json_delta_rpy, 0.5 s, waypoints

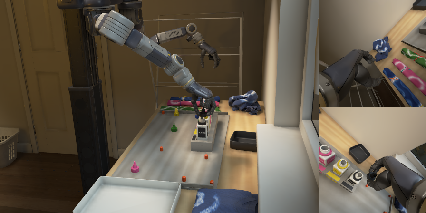R 501 -232 182, 1 0 -100, 99 13 1, 23, tips 15 27 124, 24 64 125, 6 66 125, -10 41 57, -22 41 52. L 463 459 228, 0 0 -100, -97 26 0, 60, tips 15 -9 125, 24 -84 125, 7 -84 125, -10 -40 66, -22 -39 60. Base. Camera 652 -1601 674, -22 92 -32, 97 22 -5

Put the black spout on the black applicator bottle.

{"right": {"position": {"x": -8.9, "y": 30.1, "z": -12.8}, "rotation": {"roll": 0.2, "pitch": 0.4, "yaw": 11.2}, "grip": 0.08, "thumb": {"thumb_x": 0.7, "thumb_y": 14.3, "thumb_z": -3.8}, "index": {"index_x": -1.2, "index_y": -7.1, "index_z": -1.9}, "middle": {"middle_x": -0.1, "middle_y": -6.7, "middle_z": -2.2}, "ring": {"ring_x": 0.7, "ring_y": -0.5, "ring_z": 0.3}, "little": {"little_x": 0.1, "little_y": 0.9, "little_z": -0.9}}, "left": {"position": {"x": 0.0, "y": 0.6, "z": -0.3}, "rotation": {"roll": 0.2, "pitch": -0.2, "yaw": 0.4}, "grip": 0.63, "thumb": {"thumb_x": 0.1, "thumb_y": 0.2, "thumb_z": -0.1}, "index": {"index_x": 0.0, "index_y": -0.2, "index_z": 0.0}, "middle": {"middle_x": -0.8, "middle_y": 0.0, "middle_z": 0.0}, "ring": {"ring_x": 0.2, "ring_y": -0.1, "ring_z": -0.1}, "little": {"little_x": 0.9, "little_y": -0.1, "little_z": 0.1}}, "base": {"forward": 0.1, "left": 0.1, "turn_left": 0.0}}
